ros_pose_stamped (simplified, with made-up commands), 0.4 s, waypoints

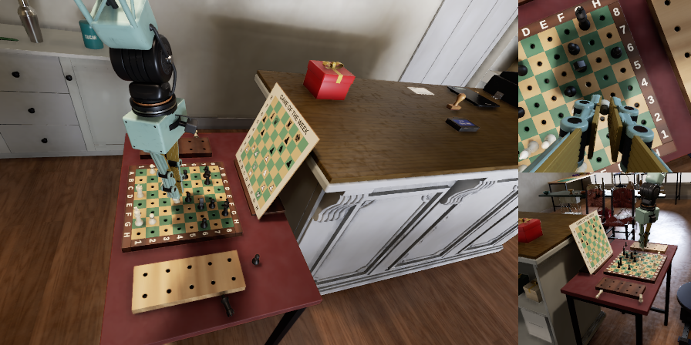R 517 -404 132, -5 -14 -99, -88 48 -2, 11. Base. Camera 3 -395 662, 69 -32 -65, -27 -94 19
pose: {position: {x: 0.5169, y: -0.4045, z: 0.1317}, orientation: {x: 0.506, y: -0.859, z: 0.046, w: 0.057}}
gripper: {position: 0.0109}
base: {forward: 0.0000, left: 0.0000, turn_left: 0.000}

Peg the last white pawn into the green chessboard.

pose: {position: {x: 0.4645, y: -0.3740, z: 0.1109}, orientation: {x: 0.505, y: -0.860, z: 0.037, w: 0.061}}
gripper: {position: 0.0076}
